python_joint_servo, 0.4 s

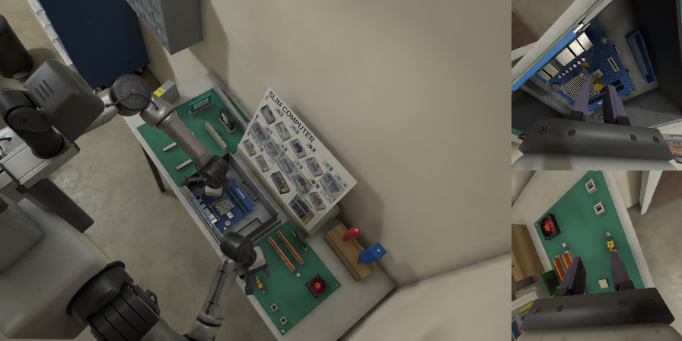R joints -5 21 -10 121 -14 -115 -53, 352 -362 93, 7 -55 -83, -85 41 -34, 40. L joints 86 -1 -126 82 -90 54 -153, 470 -61 90, 1 -1 -100, 85 53 0, 24. Torso joints 467. Base. Camera 136 -412 1254, 38 23 -90, 65 -76 8
right.servo_j([-0.081, 0.375, -0.176, 2.118, -0.253, -2.007, -0.925])
right.gripper.move(0.040)
left.servo_j([1.496, -0.017, -2.191, 1.435, -1.578, 0.935, -2.669])
left.gripper.move(0.024)
torso.move(0.467)
base.move(0.000, 0.000, 0.000)

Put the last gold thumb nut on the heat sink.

right.servo_j([-0.009, 0.079, -0.010, 1.815, -0.661, -2.012, -1.413])
left.servo_j([1.496, -0.016, -2.192, 1.437, -1.578, 0.934, -2.669])
